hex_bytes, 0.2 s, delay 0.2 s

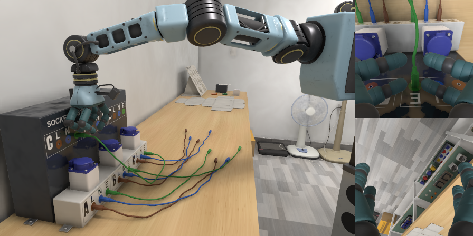R 697 57 1147, 0 100 0, -96 0 -27, 112, tips 19 -66 131, 19 66 131, -19 66 131, -19 -66 131. L -229 220 652, 2 100 -1, -28 -1 -96, 17, tips 19 18 108, 19 -15 108, -19 -16 108, -19 17 108. Base. Camera 416, 0 26 97, 100 0 0

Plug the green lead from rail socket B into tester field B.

8067FD7FF8008008000008008008008008008008008008008008008009665DE8908017FD9C2B9D800800800800800800800800800800800800800800800
